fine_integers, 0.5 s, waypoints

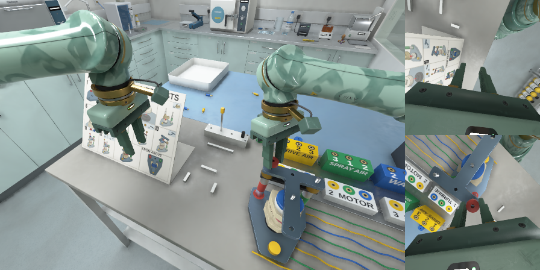R 414 -175 183, -22 -12 -97, -48 88 0, 28. L 425 157 230, 0 0 -100, -93 36 0, 32. Base. Head 0 42. Camera 138 0 515, 74 0 -67, 0 -100 0
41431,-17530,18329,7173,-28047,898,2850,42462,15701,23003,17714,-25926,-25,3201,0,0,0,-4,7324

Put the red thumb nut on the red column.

41446,-17528,17748,7169,-28045,902,1866,42467,15706,22994,17715,-25929,-32,3201,-5,-3,0,16,7341
